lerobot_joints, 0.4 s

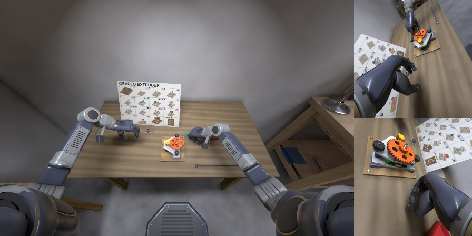R joints 44 32 -71 72 55 -55 -44, 510 -111 17, 0 0 -100, 57 82 0, 4, tips 18 33 107, 18 59 108, 6 44 67, -10 42 60, -21 41 54. L joints 65 47 -71 81 77 -80 -65, 477 259 127, 0 0 -100, -35 94 0, 39, tips 15 -20 124, 24 -74 125, 6 -73 125, -10 -40 66, -22 -39 60. Torso joints 716. Base. Head 0 50. Camera 111 1 732, 64 0 -77, 0 -100 0
{"right_j1.pos": 43.5, "right_j2.pos": 32.0, "right_j3.pos": -70.6, "right_j4.pos": 71.7, "right_j5.pos": 54.8, "right_j6.pos": -55.2, "right_j7.pos": -43.8, "right_grip.pos": 4, "right_thumb_x.pos": 17.7, "right_thumb_y.pos": 32.8, "right_thumb_z.pos": 106.8, "right_index_x.pos": 18.2, "right_index_y.pos": 58.6, "right_index_z.pos": 108.2, "right_middle_x.pos": 6.4, "right_middle_y.pos": 44.3, "right_middle_z.pos": 67.1, "right_ring_x.pos": -9.8, "right_ring_y.pos": 41.5, "right_ring_z.pos": 60.0, "right_little_x.pos": -21.3, "right_little_y.pos": 40.6, "right_little_z.pos": 54.3, "left_j1.pos": 64.9, "left_j2.pos": 46.8, "left_j3.pos": -71.4, "left_j4.pos": 80.7, "left_j5.pos": 77.1, "left_j6.pos": -80.1, "left_j7.pos": -64.9, "left_grip.pos": 40, "left_thumb_x.pos": 15.4, "left_thumb_y.pos": -19.9, "left_thumb_z.pos": 124.3, "left_index_x.pos": 24.2, "left_index_y.pos": -73.8, "left_index_z.pos": 125.5, "left_middle_x.pos": 6.5, "left_middle_y.pos": -73.2, "left_middle_z.pos": 124.8, "left_ring_x.pos": -10.0, "left_ring_y.pos": -40.5, "left_ring_z.pos": 65.9, "left_little_x.pos": -21.6, "left_little_y.pos": -39.1, "left_little_z.pos": 59.5, "t1.pos": 715.7, "forward.pos": 0.0, "left.pos": 0.0, "turn_left.pos": 0.0, "pan.pos": 0.0, "tilt.pos": 50.0}

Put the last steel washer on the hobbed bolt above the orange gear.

{"right_j1.pos": 41.3, "right_j2.pos": 33.9, "right_j3.pos": -71.3, "right_j4.pos": 83.6, "right_j5.pos": 49.3, "right_j6.pos": -62.0, "right_j7.pos": -29.6, "right_grip.pos": 0, "right_thumb_x.pos": 17.7, "right_thumb_y.pos": 34.9, "right_thumb_z.pos": 105.6, "right_index_x.pos": 18.7, "right_index_y.pos": 55.6, "right_index_z.pos": 106.5, "right_middle_x.pos": 6.4, "right_middle_y.pos": 44.4, "right_middle_z.pos": 67.4, "right_ring_x.pos": -9.9, "right_ring_y.pos": 41.6, "right_ring_z.pos": 60.1, "right_little_x.pos": -20.8, "right_little_y.pos": 40.6, "right_little_z.pos": 54.3, "left_j1.pos": 64.9, "left_j2.pos": 46.7, "left_j3.pos": -71.5, "left_j4.pos": 80.6, "left_j5.pos": 77.1, "left_j6.pos": -80.0, "left_j7.pos": -65.1, "left_grip.pos": 40, "left_thumb_x.pos": 15.5, "left_thumb_y.pos": -19.9, "left_thumb_z.pos": 123.6, "left_index_x.pos": 24.3, "left_index_y.pos": -73.7, "left_index_z.pos": 125.5, "left_middle_x.pos": 6.4, "left_middle_y.pos": -73.4, "left_middle_z.pos": 124.9, "left_ring_x.pos": -10.0, "left_ring_y.pos": -40.5, "left_ring_z.pos": 66.0, "left_little_x.pos": -20.7, "left_little_y.pos": -39.1, "left_little_z.pos": 58.9, "t1.pos": 716.8, "forward.pos": 0.1, "left.pos": 0.0, "turn_left.pos": 0.0, "pan.pos": 0.0, "tilt.pos": 50.0}
